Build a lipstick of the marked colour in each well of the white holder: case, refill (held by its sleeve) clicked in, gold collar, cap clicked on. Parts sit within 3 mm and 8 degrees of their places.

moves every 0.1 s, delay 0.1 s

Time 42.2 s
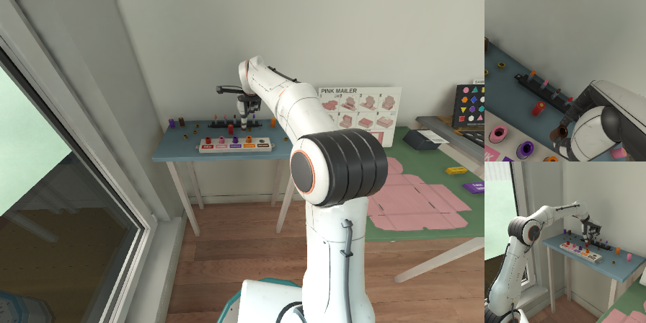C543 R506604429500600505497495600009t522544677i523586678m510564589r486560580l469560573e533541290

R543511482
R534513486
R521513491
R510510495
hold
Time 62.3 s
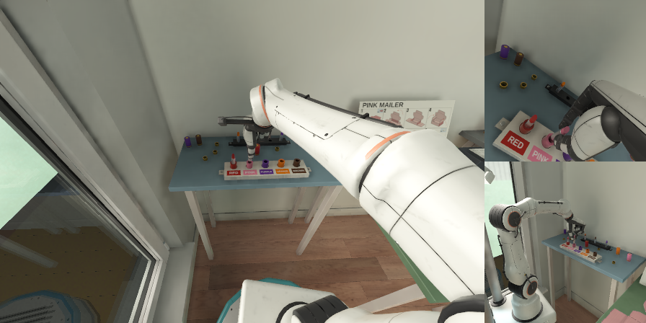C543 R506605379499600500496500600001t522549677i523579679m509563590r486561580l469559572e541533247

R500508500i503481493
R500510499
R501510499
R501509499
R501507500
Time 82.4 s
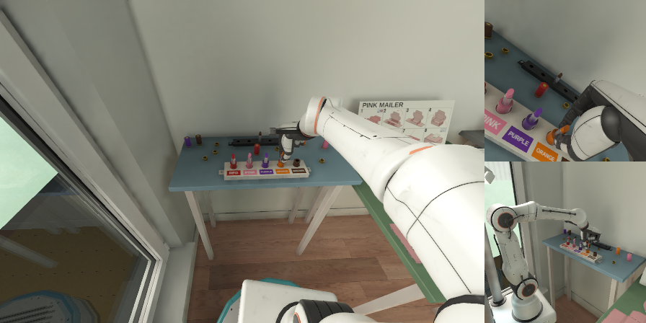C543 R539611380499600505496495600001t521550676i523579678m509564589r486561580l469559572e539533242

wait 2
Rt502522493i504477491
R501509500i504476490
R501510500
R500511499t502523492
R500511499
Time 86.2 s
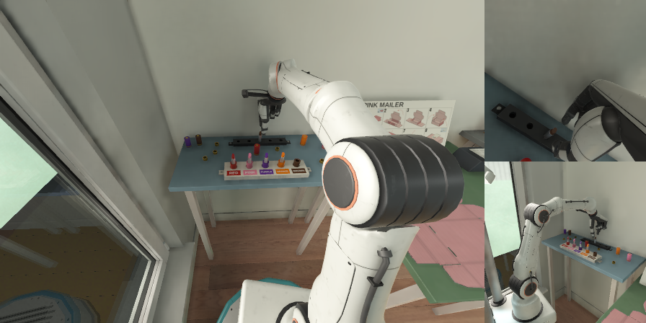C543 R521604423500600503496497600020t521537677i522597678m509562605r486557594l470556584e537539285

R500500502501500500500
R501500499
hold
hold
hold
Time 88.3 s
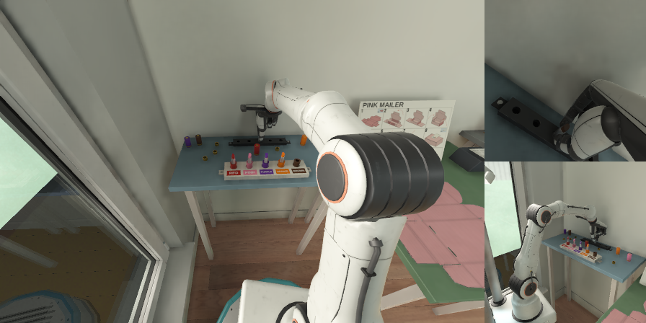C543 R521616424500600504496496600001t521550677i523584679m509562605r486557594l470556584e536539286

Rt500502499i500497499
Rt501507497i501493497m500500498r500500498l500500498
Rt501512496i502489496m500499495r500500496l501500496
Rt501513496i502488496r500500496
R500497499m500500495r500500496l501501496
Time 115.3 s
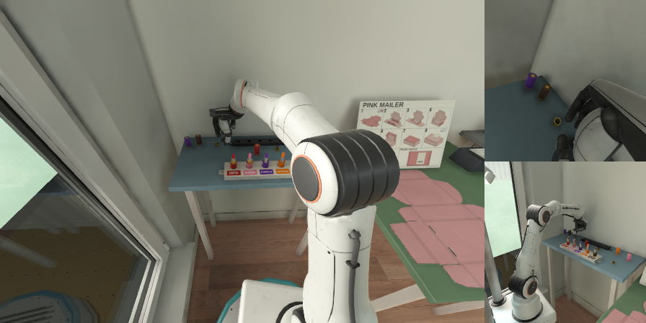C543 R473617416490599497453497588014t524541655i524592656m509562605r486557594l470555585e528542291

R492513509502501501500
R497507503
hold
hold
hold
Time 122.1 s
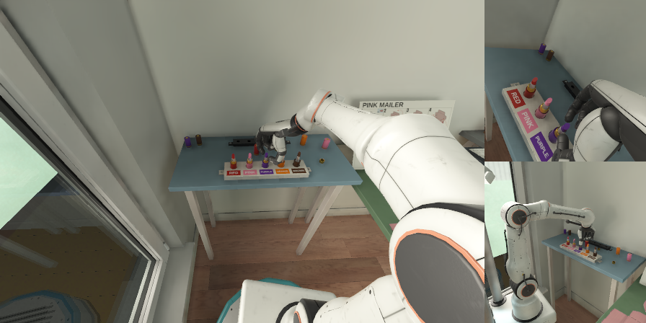C543 R523610380491600496443498582013t524542654i525592656m509562604r486558593l469555584e540532256

R508485515500483501500
R511494520500481501500
R512502522499481501500
R513508522499482501500
R512510522500482501500
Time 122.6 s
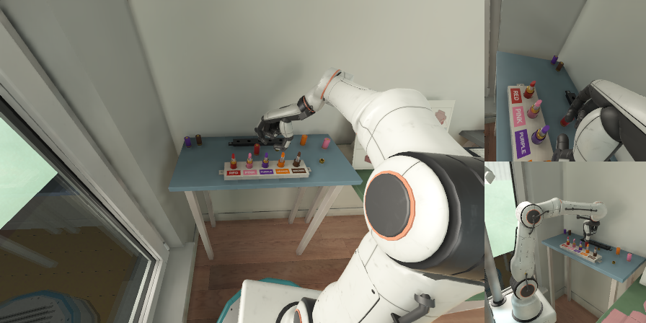C543 R528605389492599493420497560013t524542654i525592656m509562605r486558593l470555584e544536278

R512511521500482501500
R511512520500482500500
R510513519500482500500
R510513519500482501500
R510513518500482501500
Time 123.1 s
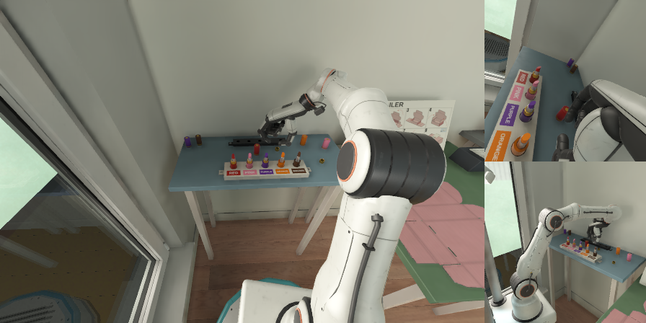C543 R534612400494599491404496529013t524542654i525592656m509562605r486558593l470555584e550548302

R510514518500482500500
R509516518500482500500
R508517516500483500500
R506517512500490500500
R504515507
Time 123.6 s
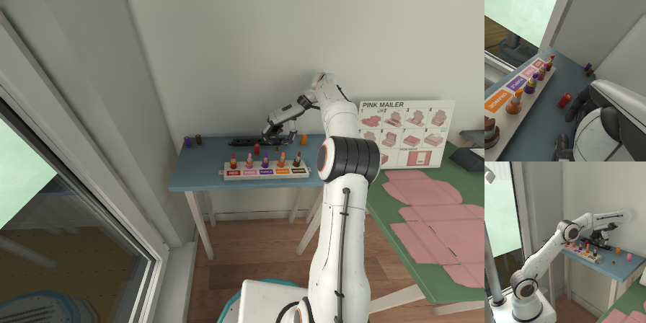C543 R539621409496599490400495497013t524542654i525592656m509562605r486558593l470555584e553567322

R503509503
R501502500500500500500
R500499499
hold
R500500499
R500503499
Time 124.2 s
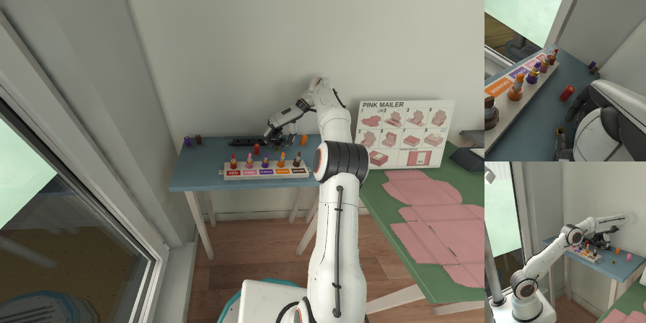C543 R540624411496599489400495496013t524542654i525592656m509562605r486558593l470555584e554569323

R499507498
R499510498
R499510499t500502500i500498500
R500507499t500504500i500495500
R500504499
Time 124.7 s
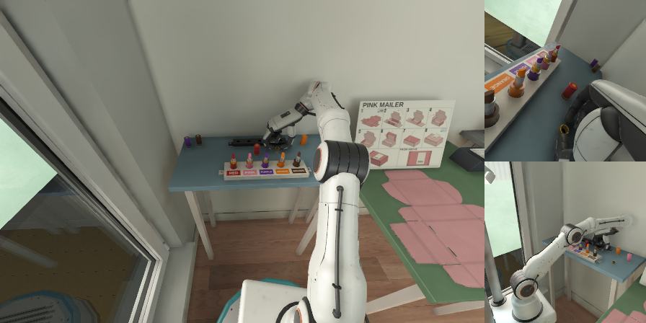C543 R539629411496599489400495496012t524543654i525591656m509562605r486558593l470555584e554568323

Rt500503500i501495500
R500501499i501495500
Rt500502501i501495500
R500501499t500498501i500499500
Rt500499500i500499499m500500498r500500498l501501498
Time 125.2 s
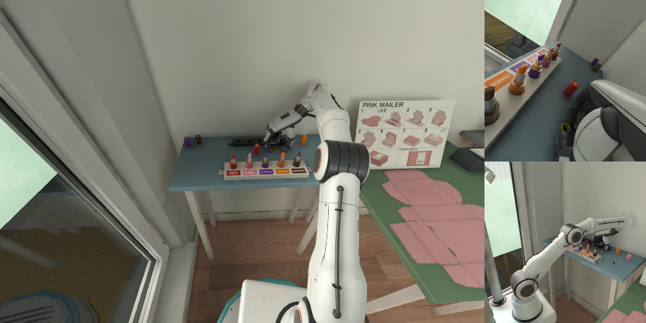C543 R539629411496599490400495496005t525546654i526585657m509562605r486558593l470555584e554568323

Rm500500496r500500496l501501497
R501500499500501500500t500501500i500497499m500500496r500500496l501501496
R501493497500504500500m500500496r500501496
R501486494500508500500m500500497l500500498
R500481489500513500500t500503500
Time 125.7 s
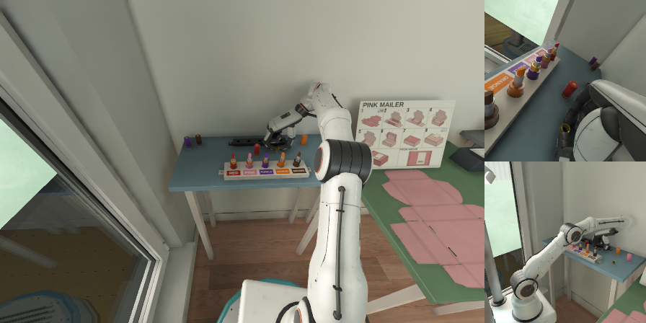C543 R539627410496599489400496502006t524546654i525584656m509562599r486558588l470556580e553565320

R500482485500516500500m500500499l500500499
R501483483501518500500
R501483481501519500500
R500483481501518501500
R500484482501518501500
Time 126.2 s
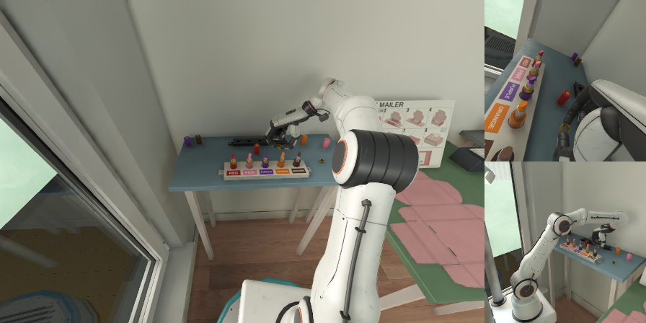C543 R539618401492599492407495535005t524546655i525584657m509562598r486558587l470556579e551547300

R501485482500518500500
R501484481500518500500
R500484481500517500500
R500484480500518499500
R500485480500518499500
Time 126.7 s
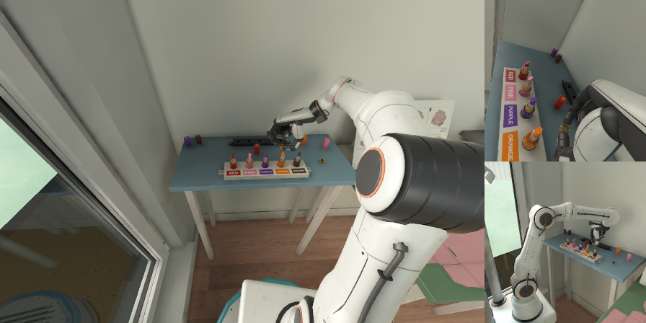C543 R539610392490599495424496565005t524546655i525584657m509562598r486558587l470556579e547536278

R500485480501518500500
R500486480501517500500
R500489479500516499500
R500495482500510499500
R500500486500504500500
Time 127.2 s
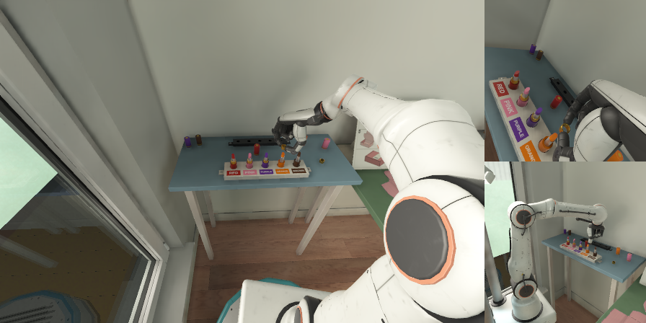C543 R539604382489599499447495584005t524546655i525584657m509562598r486558587l470556579e541533258

R500503493
hold
hold
hold
R500502499498500498500
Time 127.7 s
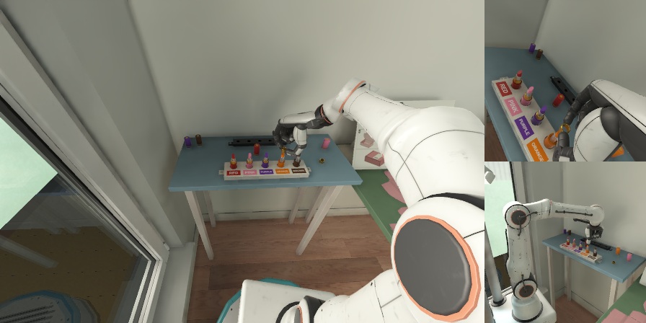C543 R539605380489599499447495585005t524546655i525584657m509562598r486558587l470556579e541532256

R500505499497500498500
R500510499
R500513499499500499500
R500513499
R500511499
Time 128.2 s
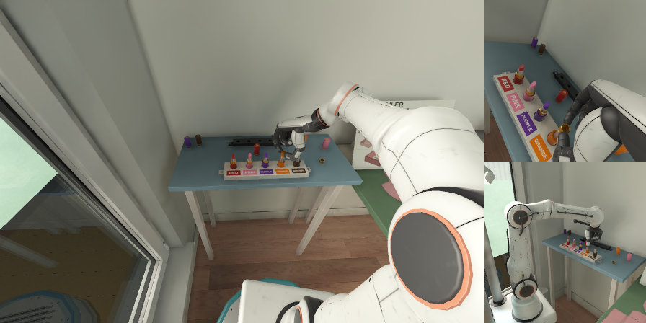C543 R539611380491599495447499585005t524546655i525584657m509562598r486558587l470556579e541533258

R501511499
R501511499
R501512499
R500510499
R500507500
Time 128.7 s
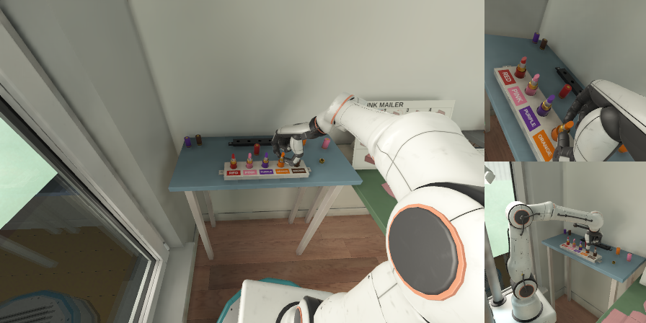C543 R539617380491599495447499585005t524546655i525584657m509562598r486558587l470556579e541533259

R500504500
R500502499
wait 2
Ri500499500
Rt500501500
Rt500499500i500501500
Rt500498500
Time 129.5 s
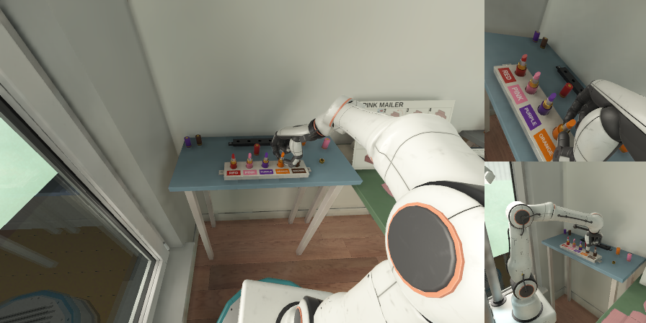C543 R539618380491600495447499585006t524546654i525584657m509562598r486558587l470556579e541533259

Rt500497500i500502500
Rt500497500i499503500
Rt500496500i499507500m500500501r500500501l500500501
Rt500498500i499507500m500500503r500500503l500500502
Rl500500502
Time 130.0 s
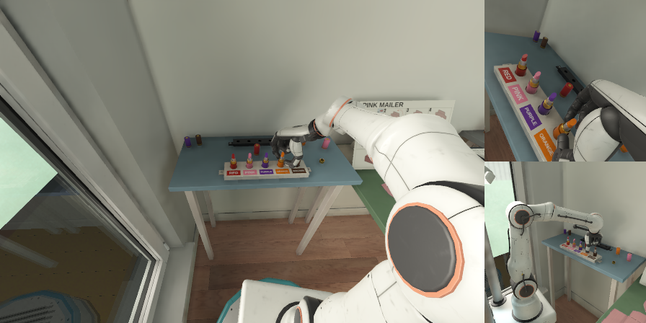C543 R539618380491600495447499585013t524542654i524591656m509562600r486558589l469556580e541533259

Ri500501500m500500505r499500503l500500502
R501497499i500499500r499500503l500500502
R501490499m500500503l501500502
R501482500r500499502l501500502
R502472500l501499501
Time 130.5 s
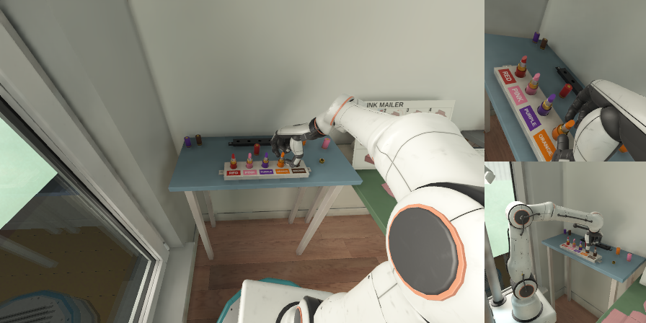C543 R539615380491600495447499585014t524542654i524592656m509561605r485558593l470556583e541533259

R506467501500499501500l501499501
R518473503501498501500
R531485507
R542496509500498500500
R547505510500497501500
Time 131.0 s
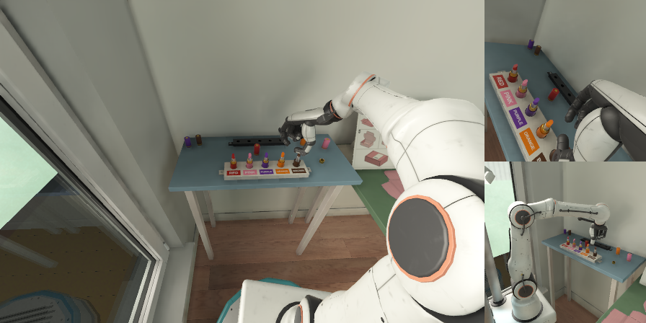C543 R551604382491600497445498583014t524542654i524592656m509561605r486557594l470555584e543533263

R549512511500497501500
R549515511500498500500
R546518510500498500500
R545522509501498500500
R538525507501498500500
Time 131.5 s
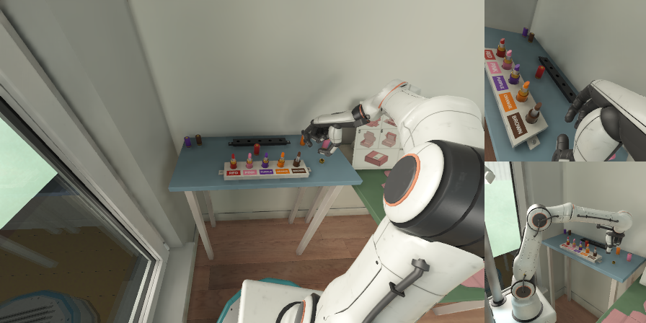C543 R577612388489599497441496581014t524542654i524592656m509561605r486557594l470555584e555537278

R531527506
R519524503
R508518501
R501508500
hold
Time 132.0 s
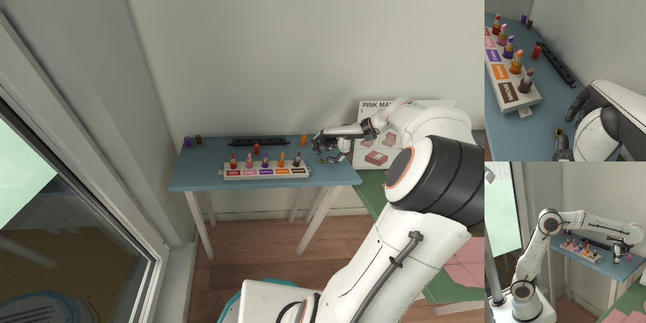C543 R586624390489599497440496580014t524542654i524592656m509561605r486557594l470555584e560541284

R499499499
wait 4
R499499499
hold
hold
hold
R499503498
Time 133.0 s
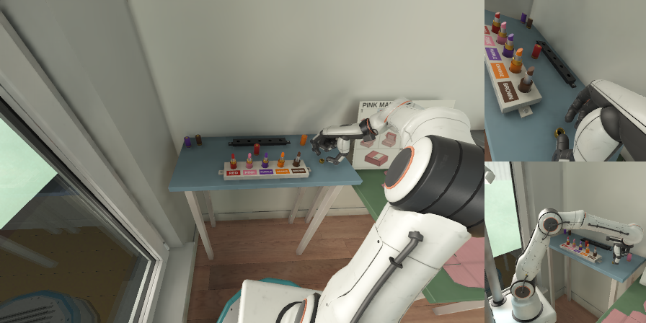C543 R586624390489599497440496580014t524542654i524592656m509561605r486557594l470555584e560541284

R499508498
R499510498
R500510499t500502500i500498500
R500507499t500504500i500495500
R500505499t500504500
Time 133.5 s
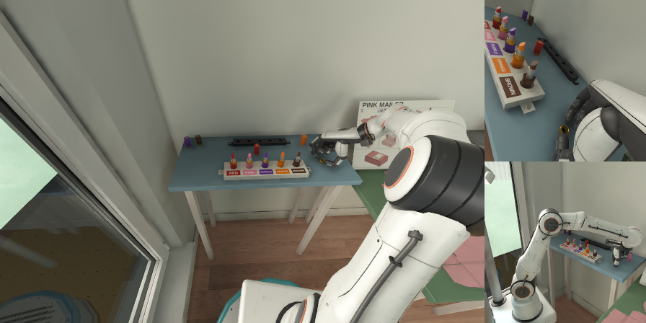C543 R585629390489599497440496580011t524543654i525590656m509561605r486557594l470555584e561541285

Rt500503500i500495500
R500501499t500502500i501495500
Rt500502500i501495500
Rt500498501i500499500
Rt500499500i500499499m500500499r500500498l500500499
